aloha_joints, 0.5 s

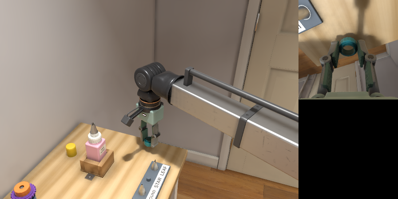R joints 22 92 176 176 0 -92 -93, 801 -308 866, 0 0 -100, 94 -34 0, 33. Torso joints 575. Base. Camera 533 348 1449, 33 -79 -52, -92 -39 1
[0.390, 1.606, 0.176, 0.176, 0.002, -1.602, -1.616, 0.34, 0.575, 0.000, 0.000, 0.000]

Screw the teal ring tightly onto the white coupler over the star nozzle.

[0.286, 1.742, 0.199, 0.199, -0.004, -1.740, -2.237, 0.29, 0.575, 0.000, 0.000, 0.000]
